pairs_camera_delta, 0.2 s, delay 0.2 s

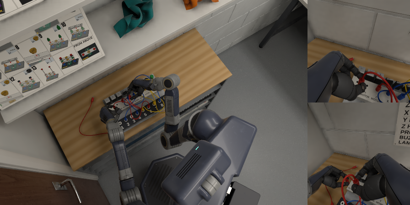R -115 -31 1262, -54 68 50, -67 -71 24, 1, tips 15 36 124, 16 59 125, 7 45 63, -10 43 56, -22 42 51. L -218 27 1362, 28 -33 90, 92 37 -14, 2, tips 15 -34 124, 16 -57 125, 7 -45 63, -10 -43 56, -22 -42 51. Base. Camera 1444, 1 -32 -95

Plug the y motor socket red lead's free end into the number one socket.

R: position x=+22 y=-54 z=+19 rotation rx=+0.0 ry=+2.0 rz=+5.7 grip=-1 thumb thumb_x=+2 thumb_y=+16 thumb_z=-6 index index_x=+2 index_y=-15 index_z=-5 middle middle_x=+0 middle_y=+0 middle_z=+0 ring ring_x=+0 ring_y=+0 ring_z=+0 little little_x=+0 little_y=+0 little_z=+0 | L: position x=-1 y=-30 z=+61 rotation rx=+1.2 ry=+1.8 rz=+2.0 grip=-2 thumb thumb_x=+2 thumb_y=-17 thumb_z=-6 index index_x=+3 index_y=+17 index_z=-7 middle middle_x=+0 middle_y=+0 middle_z=+0 ring ring_x=+0 ring_y=+1 ring_z=+0 little little_x=+1 little_y=+0 little_z=+1 | base forward=+0 left=+0 turn_left=+0.0
